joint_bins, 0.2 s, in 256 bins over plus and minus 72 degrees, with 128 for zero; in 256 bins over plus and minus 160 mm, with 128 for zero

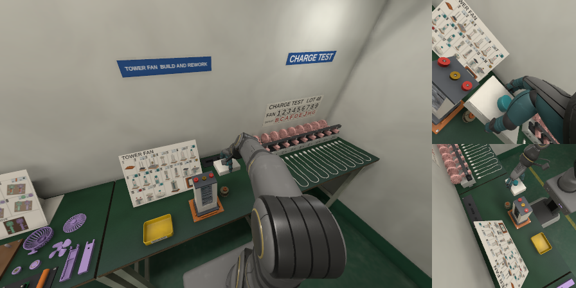R joints 35 -8 14 120 26 36 -39, 445 -89 301, 0 0 -100, 100 3 0, 67, tips 13 1 105, 20 80 105, 5 80 105. Torso joints 570. Base. Camera 20 128 776, 75 -29 -60, -36 -93 0

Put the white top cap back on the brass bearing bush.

126 131 134 127 121 123 141 165 128 128 128 128 128 128 128 128 128 128 128 128 128
